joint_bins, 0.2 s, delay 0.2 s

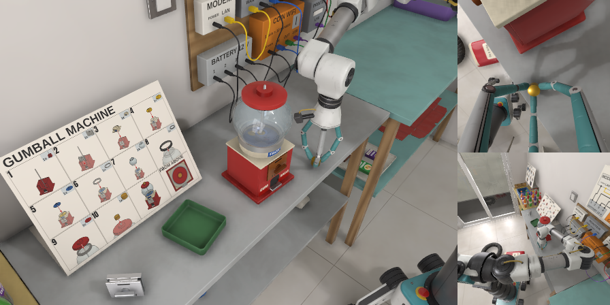R joints 88 78 -108 111 -100 70 -21, 393 -362 26, 1 0 -100, -56 -83 0, 23, tips 0 -17 198, 15 10 198, -16 9 199. Torso joints 377. Base. Camera 910 318 802, -25 -69 -68, -94 34 0

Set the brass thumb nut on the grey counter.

127 127 128 127 128 127 128 12 128 128 128 128 128 128 128 128 128 128 128 128 128
